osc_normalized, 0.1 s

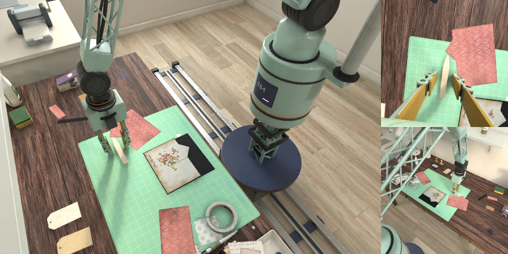R 792 -74 29, 0 0 -100, -100 -1 0, 49. Camera 852 586 839, -33 -57 -75, -87 50 0

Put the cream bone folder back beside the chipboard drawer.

[0.000, 0.002, -0.005, 0.000, 0.000, 0.000, 0.80]
